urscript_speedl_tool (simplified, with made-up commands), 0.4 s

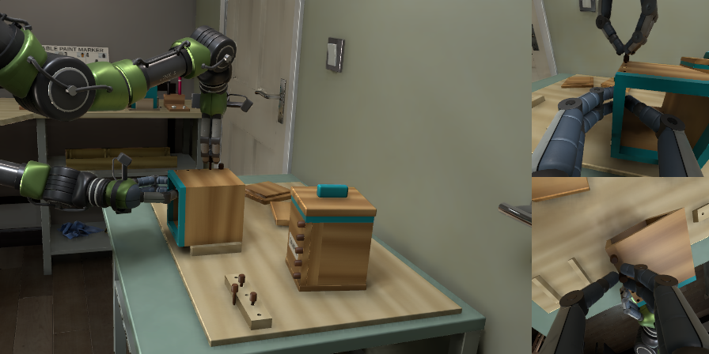R -98 311 1202, 1 99 -12, -2 -12 -99, 2, tips 0 -10 145, 12 8 146, -12 10 146. L -166 383 1172, 90 0 44, 44 1 -90, 5, tips 0 11 143, 12 -11 145, -12 -11 145. Base. Camera 1296, 2 28 96, 100 -6 0

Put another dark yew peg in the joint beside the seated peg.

right: speedl(in_tool([0.000, 0.005, 0.003, 0.00, 0.00, 0.00]), a=5)
right: rq_move(246)
right: set_thumb([0.000, -0.008, 0.001])
right: set_index([0.000, 0.005, 0.001])
right: set_middle([0.000, 0.011, 0.003])
left: speedl(in_tool([0.000, 0.000, 0.000, 0.00, 0.00, 0.00]), a=5)
left: rq_move(255)
left: set_thumb([0.000, 0.000, 0.000])
left: set_index([0.000, 0.000, 0.000])
left: set_middle([0.000, 0.000, 0.000])
set_base([0.000, 0.000, 0.000])
